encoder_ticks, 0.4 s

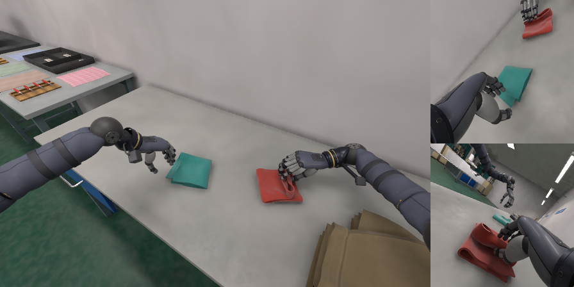R joints 51 46 -56 53 139 -84 -101, 551 -260 849, 0 57 -82, 0 82 57, 27, tips 15 26 126, 22 67 128, 3 70 128, -15 68 125, -33 68 113. L joints 63 52 -65 102 76 -58 -3, 557 178 907, 0 -1 -100, -67 74 -1, 42, tips 15 -18 124, 21 -75 126, 4 -75 126, -13 -76 122, -27 -78 109. Torso joints 669. Base. Head 0 42. Camera 134 0 1387, 74 0 -67, 0 -100 0
2629,2567,1408,2653,3628,1089,896,27,15,26,126,22,67,128,3,70,128,-15,68,125,-33,68,113,2759,2640,1305,3208,2915,1385,2015,42,15,-18,124,21,-75,126,4,-75,126,-13,-76,122,-27,-78,109,669,0,0,2048,2048,2525

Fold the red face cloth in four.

2677,2620,1360,2782,3501,1165,1006,84,15,-3,125,21,96,126,4,96,125,-12,96,121,-27,97,107,2759,2640,1305,3208,2915,1386,2015,42,15,-18,124,21,-75,126,4,-75,126,-13,-75,122,-27,-78,109,669,0,0,2048,2047,2525
